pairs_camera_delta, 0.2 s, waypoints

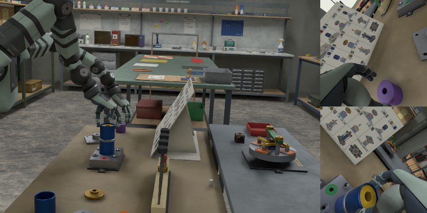R -186 65 1365, -4 98 21, 100 5 -5, 51, tips 13 5 104, 20 69 105, 5 69 106, -8 37 47. L -183 57 1776, -4 98 20, -84 -15 53, 63, tips 13 -2 104, 20 -77 105, 6 -77 105, -9 -34 55. Base. Camera 502, 4 -98 -21

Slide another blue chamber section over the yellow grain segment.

R: position x=+1 y=-13 z=-4 rotation rx=+0.1 ry=-0.2 rz=-0.1 grip=+4 thumb thumb_x=+0 thumb_y=-3 thumb_z=+0 index index_x=+0 index_y=+4 index_z=+0 middle middle_x=+0 middle_y=+4 middle_z=+0 ring ring_x=+0 ring_y=-1 ring_z=+0 | L: position x=+0 y=+0 z=+0 rotation rx=+0.4 ry=-0.2 rz=+0.6 grip=+1 thumb thumb_x=+0 thumb_y=+0 thumb_z=+0 index index_x=+0 index_y=+0 index_z=+0 middle middle_x=+0 middle_y=+0 middle_z=+0 ring ring_x=+0 ring_y=+0 ring_z=-2 | base forward=+0 left=+0 turn_left=+0.0
